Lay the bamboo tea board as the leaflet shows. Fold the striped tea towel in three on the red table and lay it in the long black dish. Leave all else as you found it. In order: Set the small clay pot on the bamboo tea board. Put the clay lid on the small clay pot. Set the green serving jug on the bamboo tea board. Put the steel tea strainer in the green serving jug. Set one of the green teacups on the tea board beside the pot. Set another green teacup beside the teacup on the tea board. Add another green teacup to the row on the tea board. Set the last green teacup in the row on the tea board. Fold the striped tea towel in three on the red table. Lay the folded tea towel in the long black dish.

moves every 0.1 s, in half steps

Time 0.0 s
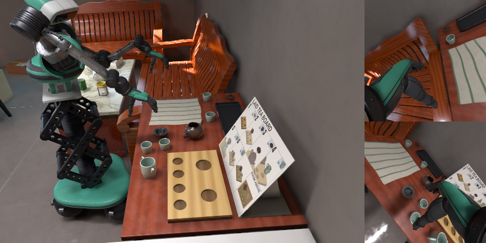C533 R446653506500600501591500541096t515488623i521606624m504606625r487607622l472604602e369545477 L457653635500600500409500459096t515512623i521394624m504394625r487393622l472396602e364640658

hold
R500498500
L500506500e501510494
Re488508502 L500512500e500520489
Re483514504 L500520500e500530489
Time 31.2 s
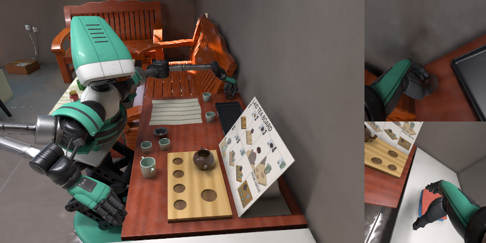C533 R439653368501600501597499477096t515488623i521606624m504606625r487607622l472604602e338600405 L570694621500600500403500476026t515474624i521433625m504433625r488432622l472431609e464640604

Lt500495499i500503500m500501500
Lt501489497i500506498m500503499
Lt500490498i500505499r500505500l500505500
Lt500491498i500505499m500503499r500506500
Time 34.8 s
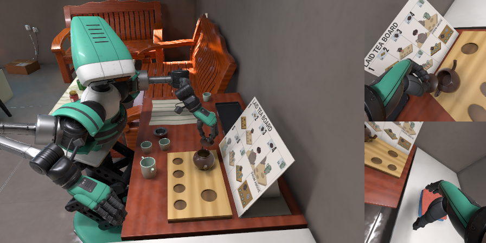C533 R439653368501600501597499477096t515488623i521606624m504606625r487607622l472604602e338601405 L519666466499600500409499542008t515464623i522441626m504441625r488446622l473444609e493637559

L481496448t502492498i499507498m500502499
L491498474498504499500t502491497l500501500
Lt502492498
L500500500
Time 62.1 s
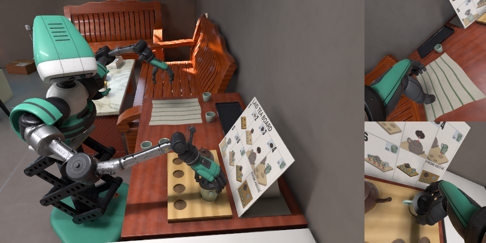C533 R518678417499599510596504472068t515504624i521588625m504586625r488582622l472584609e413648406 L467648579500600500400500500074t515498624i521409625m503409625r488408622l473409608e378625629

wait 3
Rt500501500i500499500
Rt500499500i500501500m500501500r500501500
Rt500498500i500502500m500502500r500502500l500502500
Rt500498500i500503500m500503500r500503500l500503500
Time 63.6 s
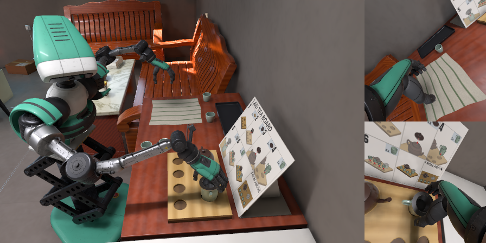C533 R518674416500599510596503472089t515495624i521599625m504598625r488599622l473597606e413647406 L469649580500600500400500500074t515498624i521409625m503409625r488408622l473409608e378625629

R458446482500504500500t500506501i500496501m500498500r500494499e472488459 L556526533500498500500
R427454466498506499500t500510501i500493501m500496500e447498436 L571534542
R406464455497506501500t500503500i500497500m500497500r500499500e427506427 L580538546500498500500
R397472451497506501500t500502500i500499500m500499500r500499500e419506430 L585538546501498498500
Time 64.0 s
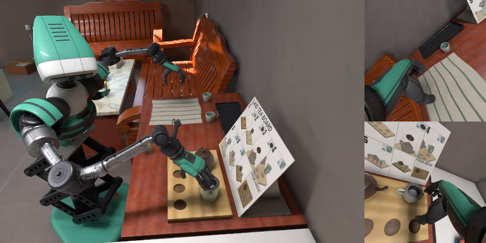C533 R503666409501600509595502468074t515504625i521591626m504593625r488593621l473593608e403647395 L484656588499600500400499499074t515498624i521409625m503409625r488408622l473409608e386625629

R393478451497508501500t500504500i500499500m500498500e413502434 L586540548501496498500
R393480451497508501500t500501500i500501500 L585542550
R393480451498508504500t500498500i500499500m500498500 L585542550
R393480449498508504500 L588540549501498498500
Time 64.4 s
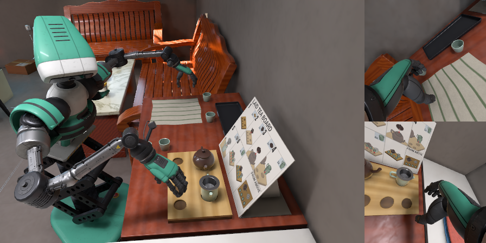C533 R481662399501600507593501462073t515504625i521591626m504592625r488592621l473593608e384646383 L502665598499600500400499497074t515498624i521409625m503409625r488408622l473409608e397628627

R393480449498508504500 L588540549501496498500
R394478452497506501500 L586540548
R400478454497506501500 L586540548
R407480458498506504500 L586540548502498496500
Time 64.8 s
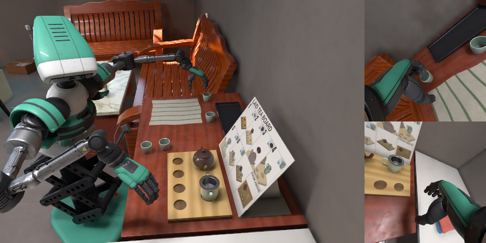C533 R460658390502600504590500457074t515502625i521591626m504591625r488592621l473593608e362640376 L520673608499600499400499496074t515498624i521409625m503409625r488408622l473409608e411633623

R427486466498506504500 L580538546502496496500
R449490476499504502500 L574534541
R472494488 L558526532
L541516522501498498500
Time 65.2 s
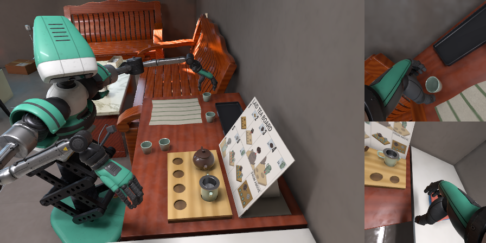C533 R451656385501600504589501455074t515502625i521591626m504591625r488592621l473593608e348632375 L533680616500600499400500494074t515498624i521409625m503409625r488408622l473409608e424637614

R498500499 L521506511
hold
hold
hold
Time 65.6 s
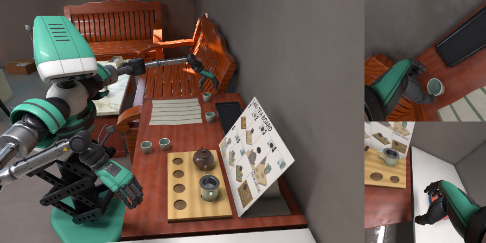C533 R451656385501600504589501455074t515502625i521591626m504591625r488592621l473593608e348632375 L535681617500600500400500494074t515498624i521409625m503409625r488408622l473409608e427638612

hold
L500500500
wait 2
L491512496
L483526493
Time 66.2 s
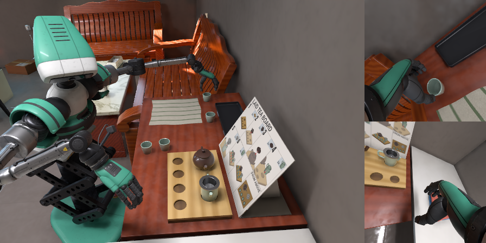C533 R451656385501600504589501455074t515502625i521591626m504591625r488592621l473593608e348632375 L534681616500600500400500494074t515498624i521409625m503409625r488408622l473409608e426638613

L483540495
L489544495t500496500i500504500m501503500r500502500l500503501
L496540498t500493500i500506500m501505500r500505500l500505501
L498530499i500506500e500500500
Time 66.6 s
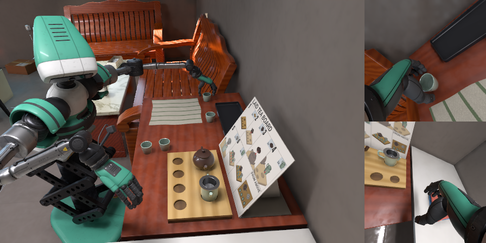C533 R451656385501600504589501455074t515502625i521591626m504591625r488592621l473593608e348632375 L532690615500600500400500494068t515495624i521412625m504411625r488410622l473413610e424640615

L500516500t500498500i500502500m500501500r500505500
Lt500494500i500504500m500502500
Lt500499500i500501500m500502500l499495498
L498500499502500501500t500495500i500503500l499496498
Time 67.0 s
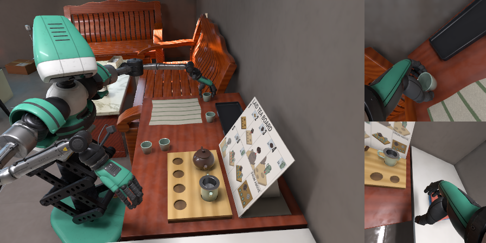C533 R451656385501600504589501455074t515502625i521591626m504591625r488592621l473593608e348632375 L532692615500600500400500494059t515489624i521417625m504414625r488415622l474417611e424640615

Lt500502500i500499500
hold
Lt500497500i500503500m500503500r500503500l499496499
L500498500t500495500i500505500m500505500r500505500l499501499
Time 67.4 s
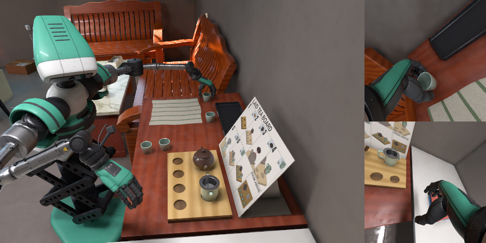C533 R451656385501600504589501455074t515502625i521591626m504591625r488592621l473593608e348632375 L532692615500600501400500494059t515490624i521417625m504416625r488416622l474416611e424640615

Li500505500m500505500r500505500l499505499
Lt500495500i500505500m500505500r500505500
Lt501500500i499500500m499500500r500504500l499503498
Lt500495500i500502500m500501500
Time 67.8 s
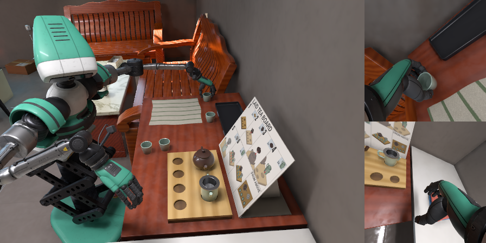C533 R451656385501600504589501455074t515502625i521591626m504591625r488592621l473593608e348632375 L532692615500600501400500494048t515485624i521422625m504421625r488422622l473422610e424640615

Lt501490499i500505500m500502500r500504500l500503499
Lt501485498i500508499m500504499r500504500l500503500
L500496500
L499476497t501487498i499510499m500505499r500503500l500502500
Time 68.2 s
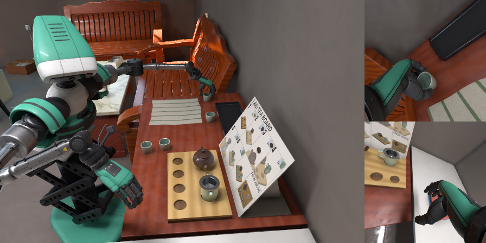C533 R451656385501600504589501455074t515502625i521591626m504591625r488592621l473593608e348632375 L532692615500600501400500494044t515481624i521423625m504422625r488426622l472424609e424640615

L497454488l500502500
L486448457500504500500
L476456424500508500500t500488498i500508499
L470470402500510500500t500491499i500507499m500503500
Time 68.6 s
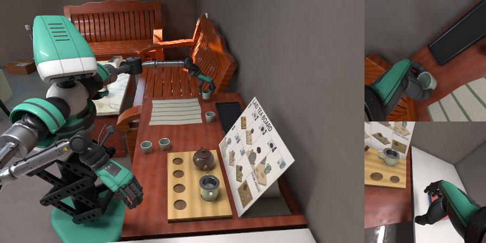C533 R451656385501600504589501455074t515502625i521591626m504591625r488592621l473593608e348632375 L530683607500600501400500496044t515482624i521423626m504423625r488428622l472426609e421637616

L470480393500512500500t500493499i500505499m500502500
L467486390499512502500t500495499i500504499
L467488390499512502500t500496500
L468488388497512501500t500497500i500503500m500501500
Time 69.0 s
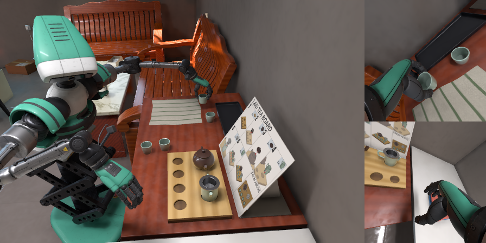C533 R451656385501600504589501455074t515502625i521591626m504591625r488592621l473593608e348632375 L523680585500600501400500504045t515483624i521423625m504422626r488428622l472426609e420637617

L468488388498512499500t501494500i499504500e515498491
L467490390500510500500t501493499e518498488
L467490390500510500500i499505499m501502499r500501500l500501500e525502483
L468492388499512502500t500495499i500504499e529506478
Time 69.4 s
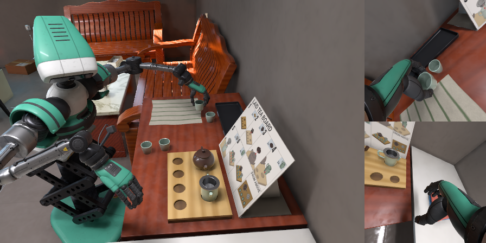C533 R451656385501600504589501455074t515502625i521591626m504591625r488592621l473593608e348632375 L516678562501600501401500512045t515482624i521423626m504422626r488428622l472427609e423637615

L467494390499512502500t500496500e533506473
L467496390499512502500t500494500i500504500m500502500
L467496390500512500500t501491499i500506500
L468498388500512500500t501490499
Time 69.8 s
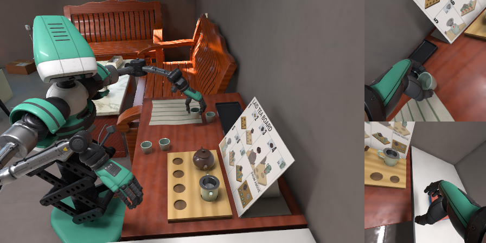C533 R451656385501600504589501455074t515502625i521591626m504591625r488592621l473593608e348632375 L509677539500600500402500520045t515483625i521423626m504422625r488429622l472427609e431639609

L468500388500510500500t500492499i500505500
L467500390498510499500t500495499i499504499e544508449
L465502389498512499500t500496499e544504445
L465504389500512500500t500497499i499503499
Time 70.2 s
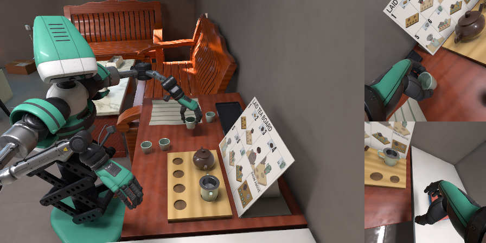C533 R451656385501600504589501455074t515502625i521591626m504591625r488592621l473593608e348632375 L502677516500600500404500528045t515483624i521423625m504423626r488429622l472427609e440641598

L467504390500512500500m500501500
L467504390500510500500t501494500i500503500
L467506390500510500500t501490499i500505499m500502499
L467508390500512500500t501489498i500506499m500503499e531504420
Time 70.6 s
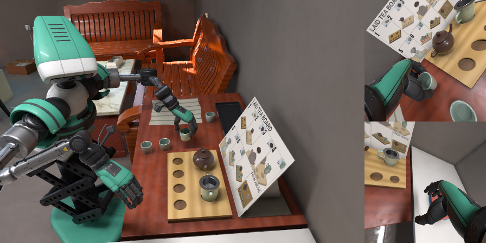C533 R451656385501600504589501455074t515502625i521591626m504591625r488592621l473593608e348632375 L496679493500600501406500535045t515483624i521423625m504422626r488429622l472427609e448643582

L466508392498512499500t501491499e525500417
L468506397498510499500t500493499i500505500e520500419
L471508407500510500500
L478506425500508500500m500502500
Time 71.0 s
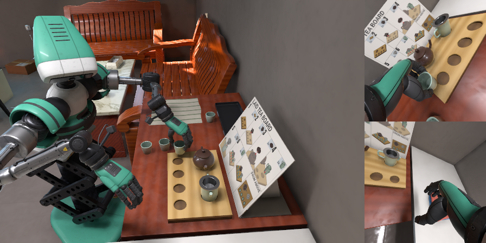C533 R451656385501600504589501455074t515502625i521591626m504591625r488592621l473593608e348632375 L489681472500600501409499542044t515482624i521423625m504423625r488429622l472427609e452644566

L484504447498506499500t500494500
L491500474t500495500
L497500492t500496500i499504500
Li499503500m501501500
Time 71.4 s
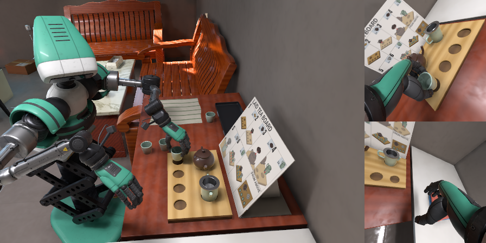C533 R451656385501600504589501455074t515502625i521591626m504591625r488592621l473593608e348632375 L487681464500600500411500545045t515483625i521424626m504423626r488429622l472427609e453644560

Lt500497500
hold
Li500502499
Lt500497499
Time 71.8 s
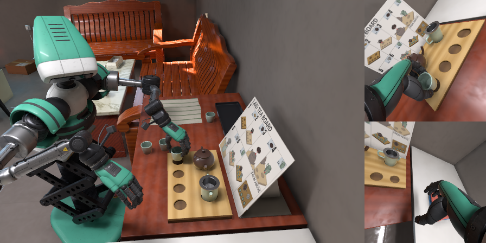C533 R451656385501600504589501455074t515502625i521591626m504591625r488592621l473593608e348632375 L487681464500600500411500545046t515484625i521424626m505423626r488429622l472427609e453644560

hold
Li500502500
Lt501494499i500503500
L499506502t501489499i500506500m500503499
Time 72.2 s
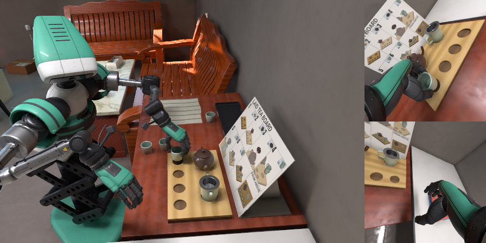C533 R451656385501600504589501455074t515502625i521591626m504591625r488592621l473593608e348632375 L487681464500600500411500545046t515484624i521423625m505423626r488429622l472427609e453644560

L499518502503500499500t501488498i500507499
L500526500t501489499
L500524500t501492499i500505499
L500518500t500494499
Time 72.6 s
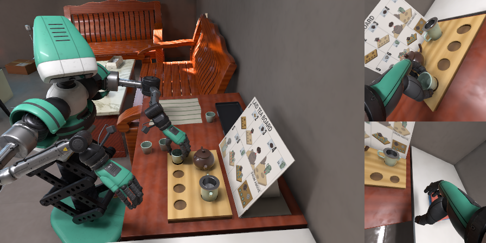C533 R451656385501600504589501455074t515502625i521591626m504591625r488592621l473593608e348632375 L487686465500600501411500545044t515482624i521424625m504423625r488429622l472427609e452646560

L500516500t500495500i500504500m500502500
L500514500
hold
Lt500495499i499503499
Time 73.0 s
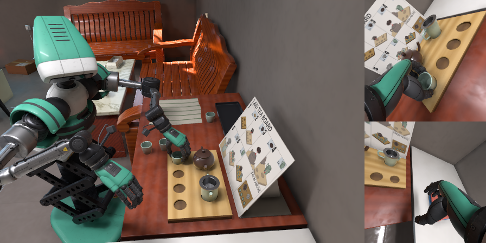C533 R451656385501600504589501455074t515502625i521591626m504591625r488592621l473593608e348632375 L487688465500600501411500545045t515483624i521424625m504423626r488429622l472427609e452647560

Lt500496499m500501499
Li500502500
Li500503500
Lt501491499i500505500m500502500
L497500501t501487499i500507499m500503500
hold
L499500502t501490499
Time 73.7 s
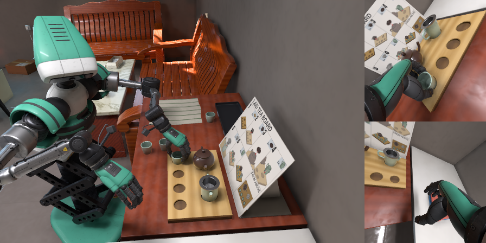C533 R451656385501600504589501455074t515502625i521591626m504591625r488592621l473593608e348632375 L487688465500600501411500545044t516482625i521423626m504422626r488429622l472427609e452648560

Lt500494499i499505499
Lt500496499
Lt500497500i500503500m500502500
Lt500498500i500501500m500501500
Lt500499500i501499500m500499500r500499500l500499500
Lt501500500i500498500m500498500r500498500l500498500
Lt500501500i500498500m500497500r500497500l500497500
Lt500502500i500497500m500497500r500497500l500497500
Lt500507500i500495500m500494500r500493500l500493500
